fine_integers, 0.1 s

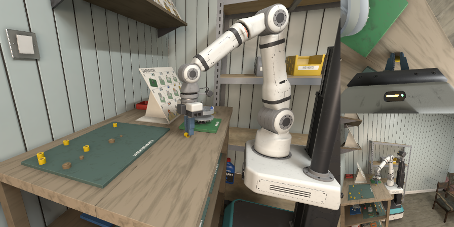R 386 242 862, -1 0 -100, -75 66 0, 14. Base. Camera 199 888 1117, 37 -89 -26, -93 -38 -2
38645,24205,86213,12946,-28524,14,1371,0,0,0

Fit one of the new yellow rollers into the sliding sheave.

38647,24139,87193,12957,-28521,10,1212,-5,0,0
